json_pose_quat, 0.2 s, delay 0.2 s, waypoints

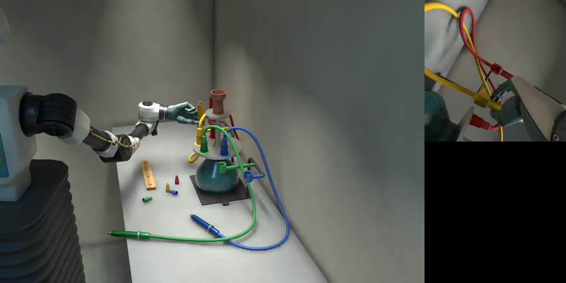R 523 -565 219, -56 -82 -14, 82 -57 3, 13, tips 8 32 123, 22 60 127, 8 61 126, -10 43 56, -22 42 51. Base. Camera -1075 -617 922, 90 0 -44, 0 -100 1
{"arm": {"position": [0.523, -0.565, 0.219], "rotation": [0.314, 0.676, 0.341, -0.573], "gripper": 0.013, "thumb": [0.008, 0.032, 0.123], "index": [0.022, 0.060, 0.127], "middle": [0.008, 0.061, 0.126], "ring": [-0.010, 0.043, 0.056], "little": [-0.022, 0.042, 0.051]}, "base": [0.000, 0.000, 0.000]}

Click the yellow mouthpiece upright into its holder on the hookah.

{"arm": {"position": [0.523, -0.566, 0.216], "rotation": [0.301, 0.674, 0.350, -0.577], "gripper": 0.000, "thumb": [0.021, 0.072, 0.103], "index": [0.019, 0.034, 0.115], "middle": [0.005, 0.040, 0.115], "ring": [-0.010, 0.042, 0.056]}, "base": [0.001, 0.000, 0.000]}
